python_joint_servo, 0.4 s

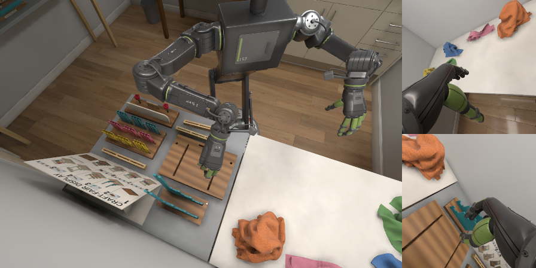R joints 102 46 -100 104 58 -89 67, 538 -264 210, -9 -28 -96, 97 -25 -2, 38, tips 15 19 124, 24 71 126, 7 74 125, -10 40 66, -21 39 60. L joints 53 56 -31 129 57 -102 50, 435 250 235, 0 0 -100, -100 0 0, 96, tips 15 12 123, 21 -106 124, 4 -106 125, -13 -107 122, -28 -104 102. Torso joints 415. Base. Camera 755 -299 876, -47 3 -88, 13 99 -3
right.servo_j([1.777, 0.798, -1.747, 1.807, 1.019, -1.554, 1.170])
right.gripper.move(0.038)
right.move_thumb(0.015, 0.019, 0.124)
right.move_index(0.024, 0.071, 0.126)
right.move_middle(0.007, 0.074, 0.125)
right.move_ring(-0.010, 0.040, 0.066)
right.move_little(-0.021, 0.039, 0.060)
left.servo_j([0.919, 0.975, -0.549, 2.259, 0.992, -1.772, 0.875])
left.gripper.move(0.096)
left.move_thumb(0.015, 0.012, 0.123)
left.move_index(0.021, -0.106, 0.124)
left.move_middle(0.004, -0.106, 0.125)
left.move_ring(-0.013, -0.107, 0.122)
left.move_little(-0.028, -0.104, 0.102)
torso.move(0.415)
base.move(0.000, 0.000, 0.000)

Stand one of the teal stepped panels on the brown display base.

right.servo_j([1.691, 0.701, -1.842, 1.505, 0.874, -1.577, 1.120])
right.gripper.move(0.024)
right.move_thumb(0.015, 0.028, 0.124)
right.move_index(0.024, 0.065, 0.126)
right.move_middle(0.007, 0.065, 0.125)
right.move_ring(-0.010, 0.040, 0.067)
right.move_little(-0.021, 0.039, 0.059)
